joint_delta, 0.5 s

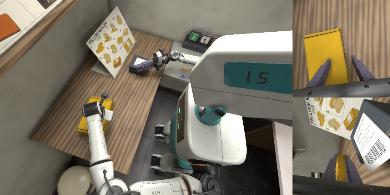R joints 123 138 -132 126 -53 32 26, 395 -377 117, 87 44 -22, -24 -1 -97, 26. L joints 101 16 -101 80 -74 69 -31, 519 -15 91, 6 -26 -96, -100 4 -7, 68. Torso joints 340. Base. Camera 309 239 874, 0 -47 -88, -98 -16 9

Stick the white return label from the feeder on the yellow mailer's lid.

R499499500501498500503500 L540493534473540563491460 B500500500
